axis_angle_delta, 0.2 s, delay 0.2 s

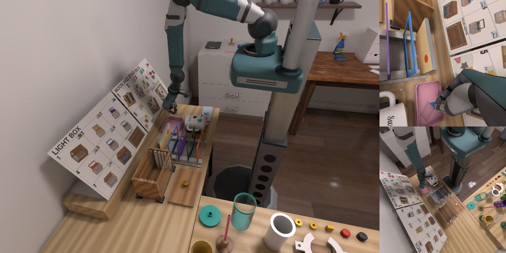R 464 72 150, -16 -36 -92, 73 58 -36, 0, tips 15 42 124, 16 52 126, 6 45 63. Base. Camera 39 922 849, 28 -71 -65, -94 -33 -5

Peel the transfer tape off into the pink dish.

position: 5.3 0.3 -4.8; rotation: 0.40 -0.21 -0.89 39.1; gripper: 0.0; thumb: 0.3 1.4 -0.5; index: 0.2 -1.3 -0.5; middle: 0.0 0.0 0.1
